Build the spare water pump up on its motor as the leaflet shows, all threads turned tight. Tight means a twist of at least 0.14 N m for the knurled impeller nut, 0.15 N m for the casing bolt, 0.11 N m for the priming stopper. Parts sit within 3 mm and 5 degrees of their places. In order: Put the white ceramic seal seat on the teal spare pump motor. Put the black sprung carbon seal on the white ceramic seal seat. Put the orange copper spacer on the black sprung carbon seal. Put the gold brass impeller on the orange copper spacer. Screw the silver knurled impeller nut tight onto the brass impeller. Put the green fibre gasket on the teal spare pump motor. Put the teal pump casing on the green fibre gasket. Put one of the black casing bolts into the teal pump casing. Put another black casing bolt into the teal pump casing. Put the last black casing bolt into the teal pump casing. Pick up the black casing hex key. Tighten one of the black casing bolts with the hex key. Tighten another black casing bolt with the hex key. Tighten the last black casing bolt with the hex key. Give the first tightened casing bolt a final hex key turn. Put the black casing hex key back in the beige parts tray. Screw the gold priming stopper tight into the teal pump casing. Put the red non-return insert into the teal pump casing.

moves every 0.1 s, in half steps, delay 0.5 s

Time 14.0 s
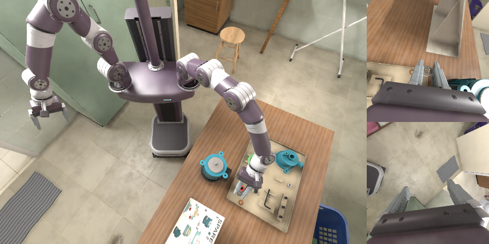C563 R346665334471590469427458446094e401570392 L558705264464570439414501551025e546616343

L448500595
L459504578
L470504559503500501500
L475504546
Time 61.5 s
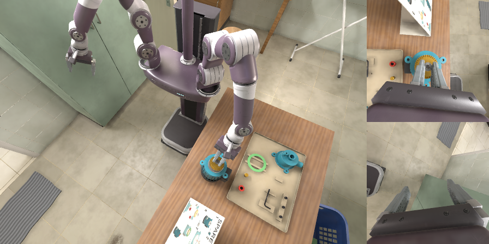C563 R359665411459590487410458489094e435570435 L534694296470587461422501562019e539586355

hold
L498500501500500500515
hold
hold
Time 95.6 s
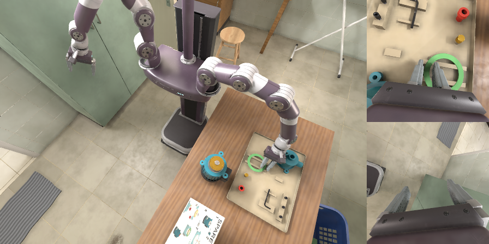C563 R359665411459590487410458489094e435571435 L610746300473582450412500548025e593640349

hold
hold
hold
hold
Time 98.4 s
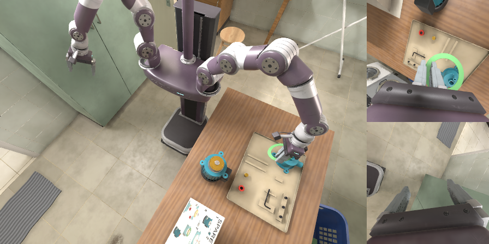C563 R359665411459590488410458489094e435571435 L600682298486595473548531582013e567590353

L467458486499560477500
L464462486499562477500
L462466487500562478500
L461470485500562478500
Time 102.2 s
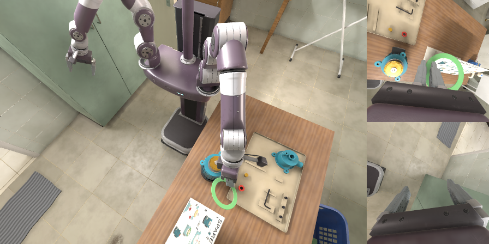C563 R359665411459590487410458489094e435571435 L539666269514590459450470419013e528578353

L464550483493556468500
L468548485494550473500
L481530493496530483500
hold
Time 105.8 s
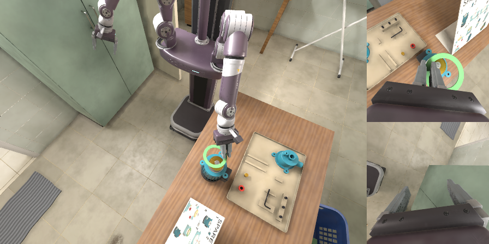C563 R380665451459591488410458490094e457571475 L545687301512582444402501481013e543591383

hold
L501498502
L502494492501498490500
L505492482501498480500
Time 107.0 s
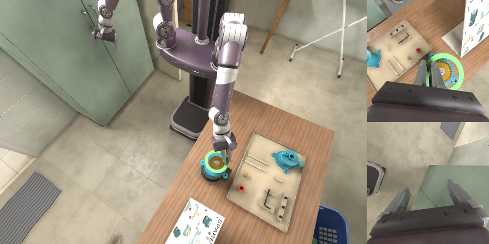C563 R380665451459590488410458490094e457571475 L546689296531578446405525481013e538597378

L509512503499500496500
L518510505499500506500
L523506506498500508500
L523506506498500511500
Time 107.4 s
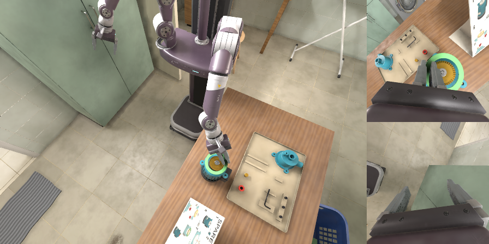C563 R380665451459591488410458490094e457571475 L545692296544574449411541482013e533602375

L521506505498500511500
L518508505498500516500
L512512504496500522500
L509514503495500528500
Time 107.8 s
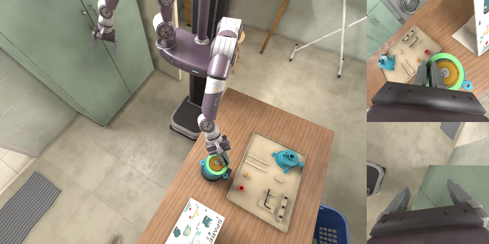C563 R381665451459591488410458490094e457571475 L549695296543574448410540482013e534603374

L508514504494500531500
L507514503494500531500
L507514503494500531500
L505516504495500528500
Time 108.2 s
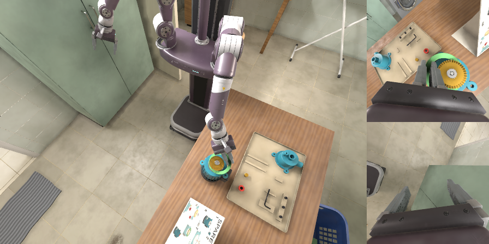C563 R380665451459591488410458490094e457571475 L551697297535577447406530481013e539602376

L501516502496502519500
L498518501497502509500
L496522501498500508500
L497522499498500511500
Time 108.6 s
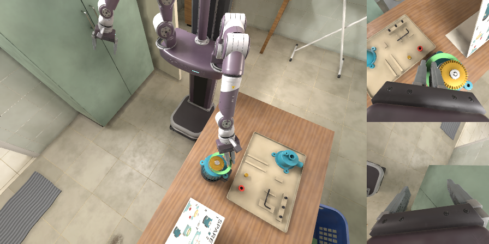C563 R380665451459591488410458490094e457571475 L553700297518580444402508480013e545603377

L498518501497500517500
L501514502495500518500
L501506502496500512500
hold
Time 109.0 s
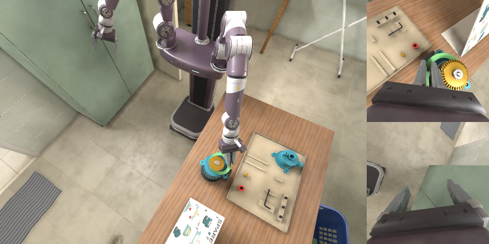C563 R380665451459591488410458490094e457571475 L552706297509581442402496480013e547607378

hold
hold
L501502502502500499510
L501502502500500500508
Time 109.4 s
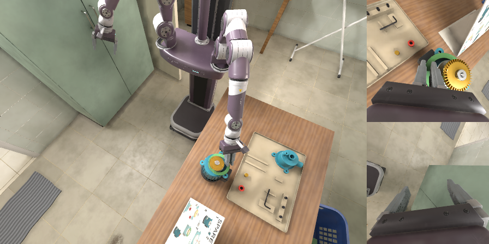C563 R381665451459591488410458490094e457571475 L552708297501580439403486480013e550612380

hold
L501502502
hold
hold
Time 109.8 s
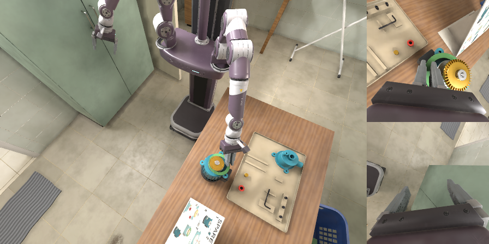C563 R380665451459591488410458490094e457571475 L552708297501580440403486480015e550612380

L501498502
L505492504
L514488503503500493500
L525490505504500488500
L533496507506500484500
L539498508508500483500
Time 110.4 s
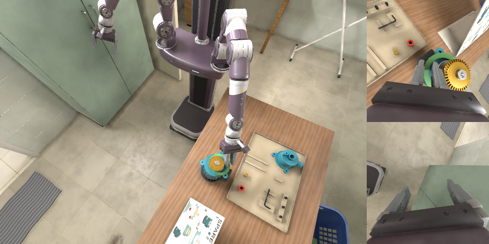C563 R380665451459591488410458490094e457571475 L552708297500580439403485480021e550612381

L528504505507500486500
L507510503
L490510499
L487504499499500498500
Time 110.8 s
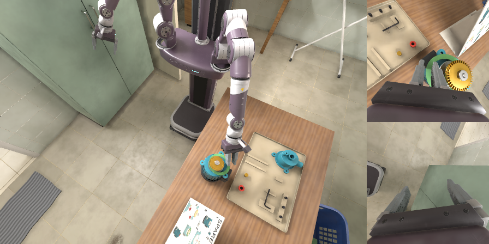C563 R381665451459590488410458490094e457571475 L556707298505581441402491480021e551609379

L488500501
L488496501
L487496499
L487498499
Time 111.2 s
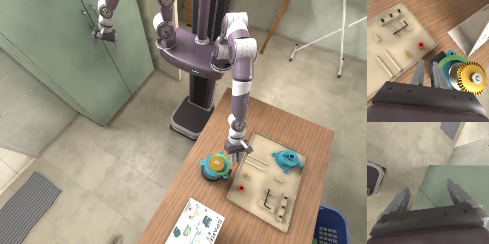C563 R381665451459590488410458490094e457571475 L559708298511582444402500480021e550608376

L487498499
L488498501
L488498501
L487500499
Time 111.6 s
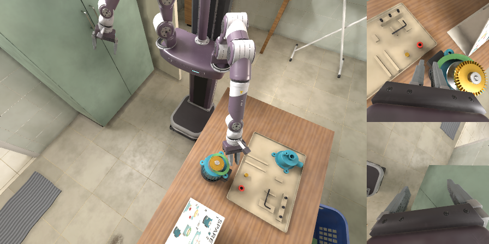C563 R381665451459590488410458490094e457571475 L558708298512582444402501480021e549608376

hold
hold
hold
hold
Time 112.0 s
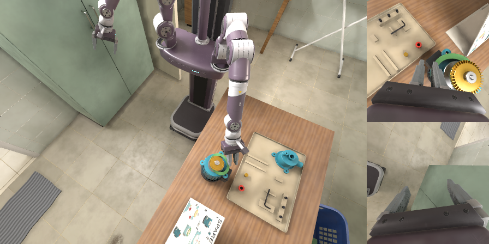C563 R381665451459590488410458490094e457571475 L556708298512582444402501480021e548608376

hold
hold
hold
hold
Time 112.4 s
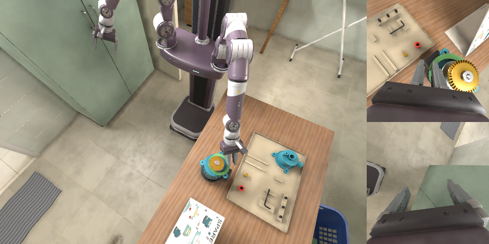C563 R381665451459590488410458490094e457571475 L555707297512582444402501480021e548608376

L501494502
L505490504
L515490504
L522496507
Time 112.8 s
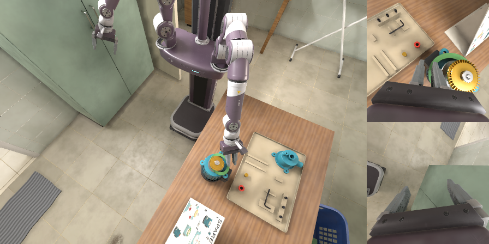C563 R381665451459590488410458490094e457571475 L555708297512582444402501480021e548608376

L520506508
L512516507
L501512502
L494504499
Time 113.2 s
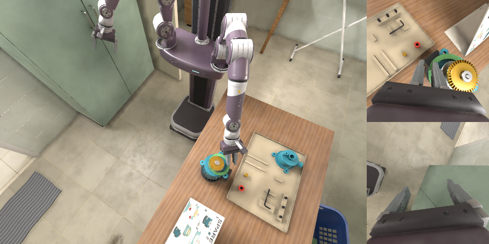C563 R380665451459591488410458490094e457571475 L555707297512582444402500480021e548607376

L490498499
L491496501
L491496501
L493496500
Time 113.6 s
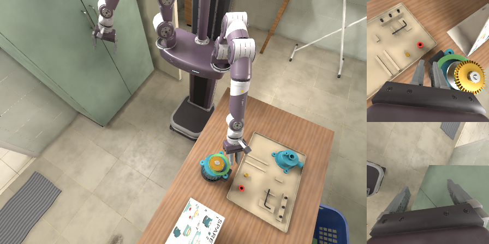C563 R381665451459590488410458490094e457571475 L559709298511582444402500480021e550609377

L493496500
L492496498
L493496500
L494498502
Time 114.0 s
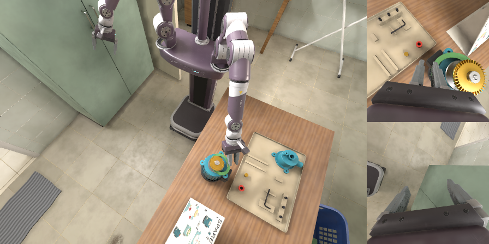C563 R380665451459591488410458490094e457571475 L557709298512582444402500480021e549609377

hold
hold
hold
L499492503
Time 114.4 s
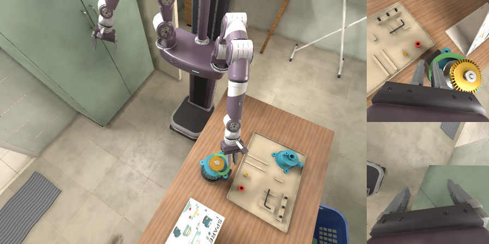C563 R381665451459591488410458490094e457571475 L555708298512582444402500480021e548608376

L505486504
L515486504
L526494507
L532506508
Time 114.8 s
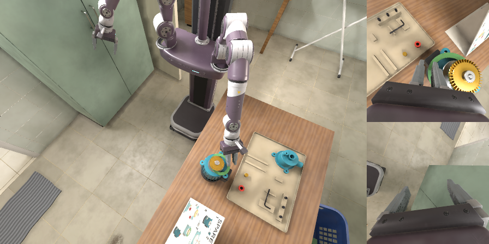C563 R381665451459590488410458490094e457571475 L555708298512582444402501480021e548608376

L529512507
L507510503
L487506499
L480502499
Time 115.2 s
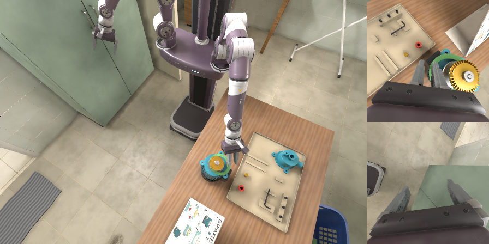C563 R380665451459591488410458490094e457571475 L558707298512582444402500480021e549607377

L486500500
L490498499
L487496499
L484494498
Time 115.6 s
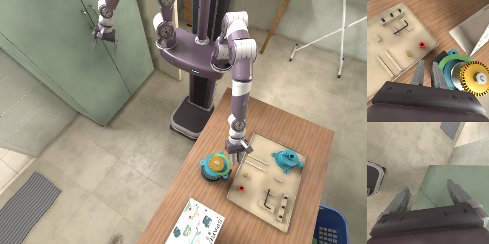C563 R381665451459590488410458490094e457571475 L559709298512582444402500480021e550609377

L483492497
L482492498
L479492497
L478492496
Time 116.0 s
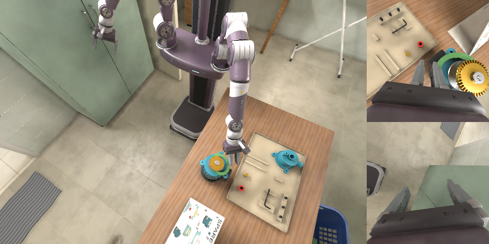C563 R381665451459590488410458490094e457571475 L558709298513582444402501479020e549609377

L478494496
hold
hold
hold
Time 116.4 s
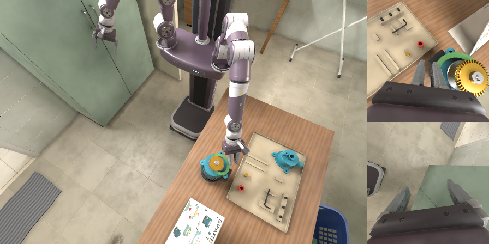C563 R381665451459590488410458490094e457571475 L558709298513582445402502479020e548609376

hold
hold
L501496502
L505492504
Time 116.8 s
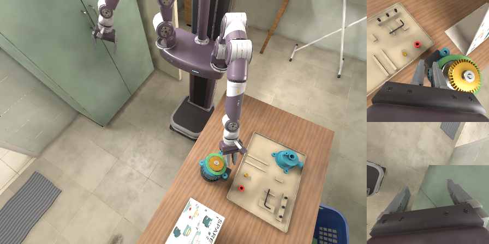C563 R380665451459591488410458490094e457571475 L555708298512582444402501480021e548608376

L515490504
L521496505
L518506505
L509514503
L501512502
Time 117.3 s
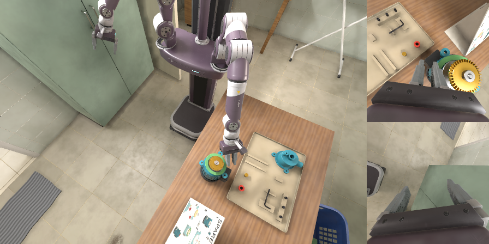C563 R380665451459591488410458490094e457571475 L555708298512582444402500480021e548608376

L493504500
L490498499
L490496499
L493496500
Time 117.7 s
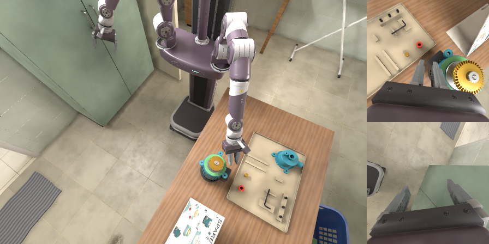C563 R381665451459590488410458490094e457571475 L558709298511582444402500480021e550609377

L493496500
L491496501
L491496501
L493496500
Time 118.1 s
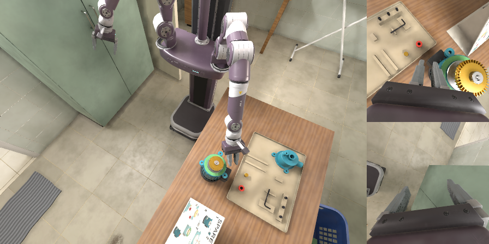C563 R380665451459591488410458490094e457571475 L557709298512582444402500480021e549610376

L496496501
hold
hold
hold
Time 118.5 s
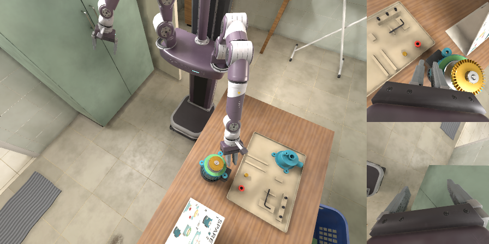C563 R381665451459590488410458490094e457571475 L555709298512582444402500480021e548609376

L501486502
L509474503
L518460505
L522454507499498503500
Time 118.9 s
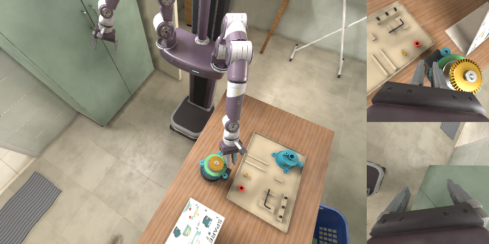C563 R381665451459590488410458490094e457571475 L555709298512582444402501480021e547609376

L526448509499492506500
L529448512498484511500
L532464512497468521500
L533484514496452529500
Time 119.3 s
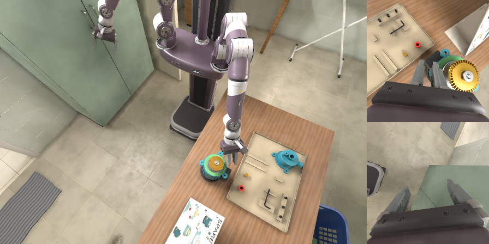C563 R380665451459591488410458490094e457571475 L556704298512582444402500480021e549605377

L534500515495444535500
L534504515495444535500
L536504517493444533500
L536506517493444533500
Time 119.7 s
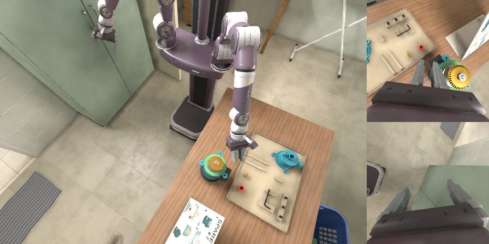C563 R381665451459591488410458490094e457571475 L562695300512582444406492468021e552596379

L534504515493444533500
L536506517493444533500
L534504515492444532500
L534504515492444532500
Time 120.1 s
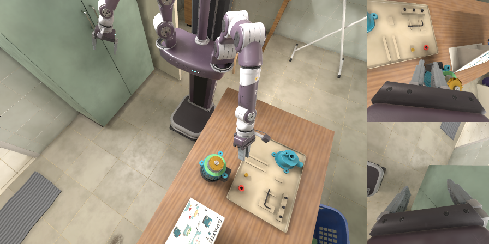C563 R381665451459591488410458490094e457571475 L569696303514583446431469435021e555596381

L533504516492444532500
L536506517492444532500
L536504517490444531500
L536504517490444531500
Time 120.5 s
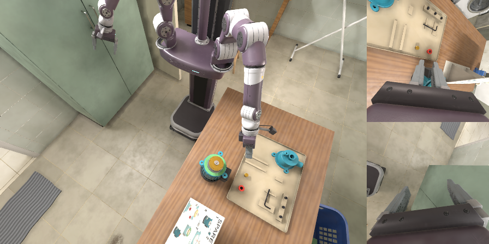C563 R381665451459591488410458490094e457571475 L577697306516583447477451416021e558597383

L533504516490444531500
L534504515490444531500
L534504515490442531500
L534504515490444528500
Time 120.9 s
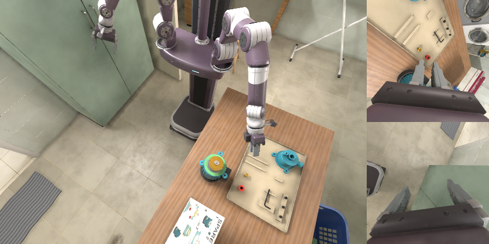C563 R381665451459591488410458490094e457571475 L583698309518584449519446418021e560598384

L534504515488444529500
L534504515488444529500
L534504515488444529500
L536504517488442529500
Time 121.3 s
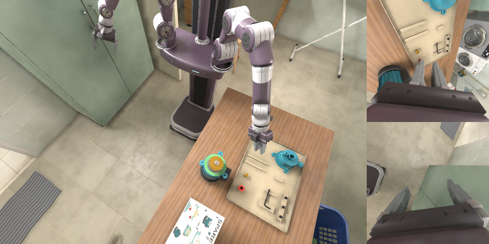C563 R381665451459590488410458490094e457571475 L591700312520584450566451443021e563599385

L534504515488444529500
L534504515486444529500
L534504515486444529500
L534502515486444529500
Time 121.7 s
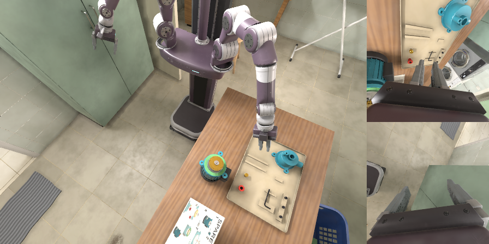C563 R381665451459590488410458490094e457571475 L598701315523585452591464480021e566601387

L536504517486442529500
L536504517485442527500
L536506517486442526500
L534504518486444526500
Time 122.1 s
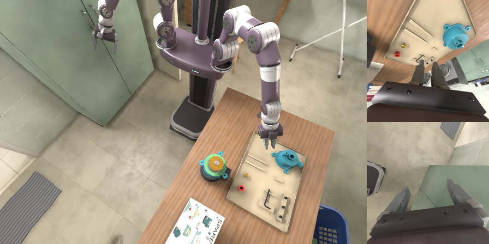C563 R381665451459590488410458490094e457571475 L604702318524585453597482517021e569602387

L536504517485442527500
L534504515483442528500
L534504515485444527500
L534504515483444526500
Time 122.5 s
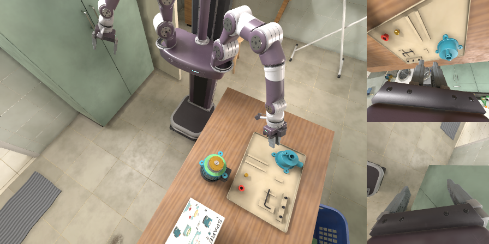C563 R381665451459590488410458490094e457571475 L612704321526585455582505557021e572603388

L534504518483444526500
L534506518483444526500
L536504517483442526500
L533504516482442527500
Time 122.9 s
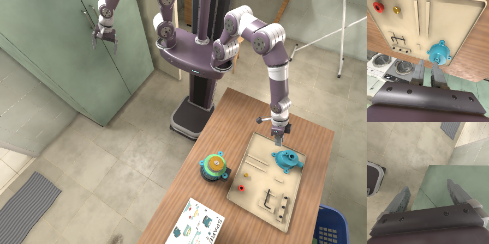C563 R381665451459590488410458490094e457571475 L620705325528586457544528585021e576604389

L533504516481442525500
L533504516482442524500
L534506518482444524500
L532504515482448524500
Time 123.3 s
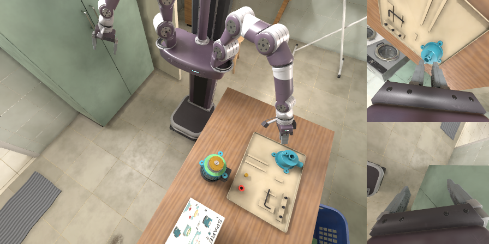C563 R381665451459590488410458490094e457571475 L627706328530586459499543590021e580605388

L521502510488466515500
hold
L499498503
hold
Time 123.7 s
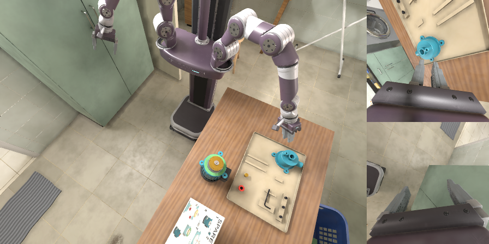C563 R381665451459590488410458490094e457571475 L634708331531586460456550574021e584605388

hold
hold
L513500508492476510500
L526504514485452520500
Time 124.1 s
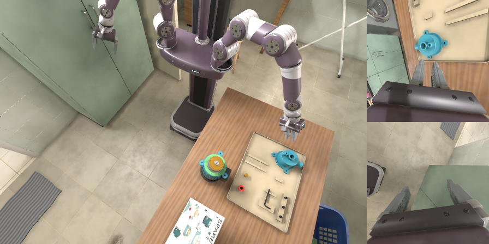C563 R381665451459590488410458490094e457571475 L636708332531586460446551567021e586606389

L534504515481442525500
L534504515481442525500
L534504515480442523500
L533504516480442523500
L533504516480442523500
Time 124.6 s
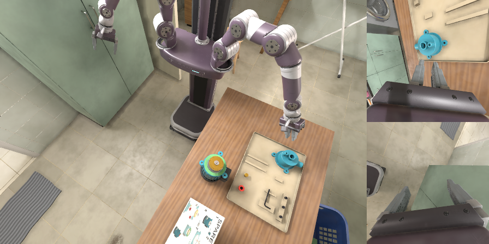C563 R381665451459590488410458490094e457571475 L638709333532586461433550555021e588606388

L533504516480442523500
L533504516478442522500
L533504516480442521500
L534502515478442522500
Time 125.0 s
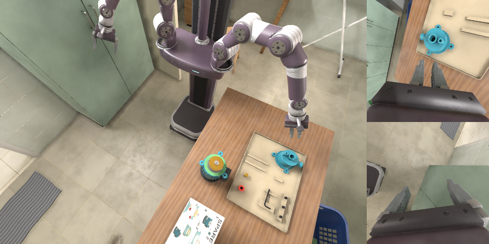C563 R381665451459590488410458490094e457571475 L645710336533587462411542520021e593607388

L533504516478444522500
L533504516478444522500
L529504514480446521500
L520500508487466513500
